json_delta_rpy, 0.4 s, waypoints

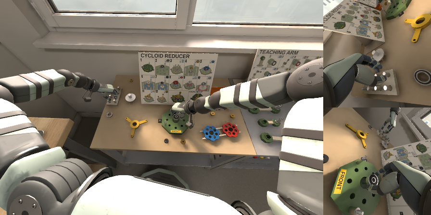R 457 7 63, 0 1 -100, 42 91 0, 18, tips 13 18 105, 13 60 105, 5 38 53, -9 36 47. L 499 399 63, -1 0 -100, -64 77 1, 19, tips 13 -23 105, 20 -55 105, 5 -55 105, -8 -34 56. Base. Head 12 56. Camera 124 17 637, 54 12 -83, 21 -98 0

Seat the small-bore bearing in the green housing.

{"right": {"position": {"x": -0.3, "y": 0.2, "z": -5.8}, "grip": 0.04, "thumb": {"thumb_x": 1.1, "thumb_y": 14.4, "thumb_z": -3.1}, "index": {"index_x": 1.7, "index_y": -14.0, "index_z": -3.1}, "middle": {"middle_x": 0.0, "middle_y": 0.0, "middle_z": -0.1}, "ring": {"ring_x": 0.0, "ring_y": 0.0, "ring_z": -0.1}}, "left": {"position": {"x": -0.2, "y": 0.0, "z": 0.1}, "thumb": {"thumb_x": 0.1, "thumb_y": 0.1, "thumb_z": 0.0}, "index": {"index_x": 0.0, "index_y": 0.0, "index_z": -0.8}, "middle": {"middle_x": 0.0, "middle_y": 0.5, "middle_z": 0.2}, "ring": {"ring_x": 0.8, "ring_y": 0.0, "ring_z": -0.4}}, "base": {"forward": -0.1, "left": 0.0, "turn_left": 0.0}}
